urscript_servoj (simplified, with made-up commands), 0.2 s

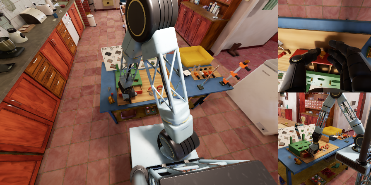R joints -21 32 12 134 -83 20 18, 525 210 62, 28 -10 -95, -3 99 -11, 21, tips 0 -24 176, 30 21 178, 0 21 178, -30 21 178. Torso joints 559. Base. Camera 11 194 860, 57 -8 -82, -14 -99 0
servoj([-0.3602, 0.5617, 0.2112, 2.3411, -1.4502, 0.3409, 0.3168])
rq_move(220)
set_thumb([0.000, -0.024, 0.176])
set_index([0.030, 0.021, 0.178])
set_middle([0.000, 0.021, 0.178])
set_ring([-0.030, 0.021, 0.178])
set_torso([0.559])
set_base([0.000, 0.000, 0.0000])

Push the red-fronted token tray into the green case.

servoj([-0.3206, 0.5866, 0.2252, 2.2757, -1.3653, 0.3522, 0.1926])
rq_move(218)
set_thumb([0.000, -0.025, 0.176])
set_base([0.000, 0.000, -0.0002])
